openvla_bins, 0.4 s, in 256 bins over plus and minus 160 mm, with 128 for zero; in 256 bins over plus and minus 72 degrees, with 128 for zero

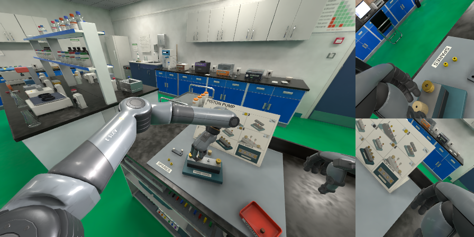R 444 190 377, 0 85 52, 40 -48 78, 57, tips 17 10 124, 27 83 125, 6 84 125, -16 84 121. L 109 179 594, 8 82 57, 80 -39 46, 28, tips 16 -25 124, 26 -69 125, 6 -69 125, -13 -40 66. Base. Camera 583, 0 -85 -52

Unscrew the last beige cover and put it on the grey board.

128 128 128 128 128 128 152 128 128 128 128 128 128 128 128 128 128 128 128 128 133 132 128 128 128 37 129 124 128 127 136 128 128 135 128 128 128 128 128 128 128
